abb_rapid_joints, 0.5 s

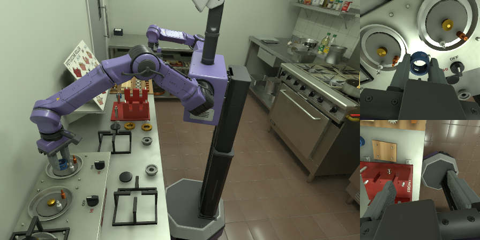R joints 155 84 42 124 60 125 -125, 386 -349 247, 0 0 -100, -87 -50 0, 94. L joints 137 23 -19 74 16 -69 -27, 536 506 165, 0 0 -100, -31 -95 0, 34. Torso joints 794. Base. Camera 99 1044 771, 4 -83 -55, -99 -11 9
T_ROB_R: MoveAbsJ [154.6,84.0,42.4,123.8,60.2,125.2,-125.3], vmax, fine, tool0;
T_ROB_R: g_MoveTo 94.0;
T_ROB_L: MoveAbsJ [137.2,22.9,-18.7,74.2,15.5,-68.8,-26.6], vmax, fine, tool0;
T_ROB_L: g_MoveTo 34.0;
Set_torso [794.5];
Set_base [0.0,0.0,0.0];

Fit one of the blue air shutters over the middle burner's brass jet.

T_ROB_L: MoveAbsJ [131.7,25.1,-23.2,65.9,22.1,-71.8,-8.9], vmax, fine, tool0;
T_ROB_L: g_MoveTo 0.0;
